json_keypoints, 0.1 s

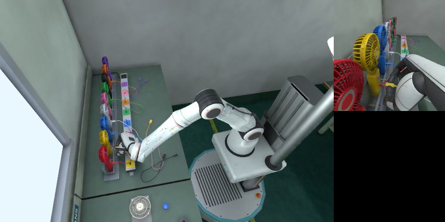R 767 -176 66, 55 -13 -82, -20 -98 2, 0, tips 24 54 154, 26 82 157, 9 65 89, -15 61 79, -32 59 72. Base. Camera 615 476 1137, -15 -62 -77, -97 25 -1
{"arm": {"points": [700.9, -161.2, 164.4, 769.1, -166.7, 65.4, 765.2, -186.3, 65.7], "thumb": [23.5, 53.7, 154.0], "index": [26.2, 81.9, 157.1], "middle": [9.3, 64.6, 88.9], "ring": [-14.7, 61.1, 79.3], "little": [-31.5, 59.4, 71.8]}, "base": [0.0, 0.0, 0.000]}

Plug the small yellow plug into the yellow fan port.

{"arm": {"points": [710.3, -150.3, 162.4, 778.3, -156.5, 63.3, 774.2, -176.0, 63.7], "thumb": [25.5, 61.7, 151.0], "index": [27.2, 74.6, 153.5], "middle": [9.3, 64.5, 89.0], "ring": [-14.5, 61.4, 78.6], "little": [-31.1, 59.5, 71.8]}, "base": [0.1, -0.2, 0.000]}
